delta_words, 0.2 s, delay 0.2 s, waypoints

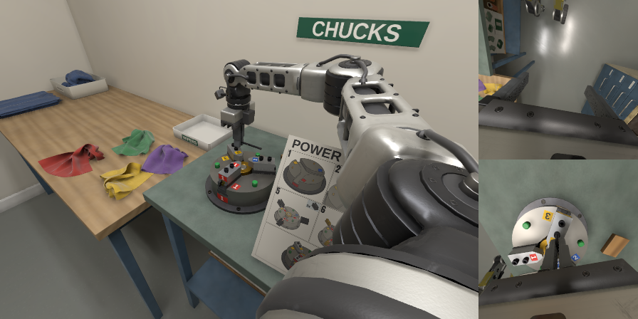R -2 358 595, 0 100 1, 56 -1 83, 5. L -366 52 -45, 0 100 0, -61 0 -80, 110. Base. Head -53 36. Camera 1360, 0 58 81, 100 0 0

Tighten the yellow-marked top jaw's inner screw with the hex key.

R left 3 down 2 near 3 cw 20 close 5 L right 0 B499500500 E500500
